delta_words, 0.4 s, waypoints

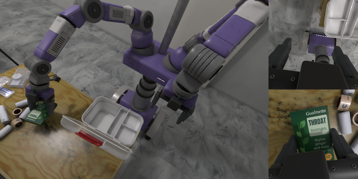R -309 620 328, -8 94 -33, -97 0 23, 75. L 196 398 250, 0 100 0, -86 0 51, 94. Camera 695, 15 76 63, 98 -20 0

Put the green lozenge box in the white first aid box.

R right 135 up 76 away 45 cw 10 close 3 L right 0
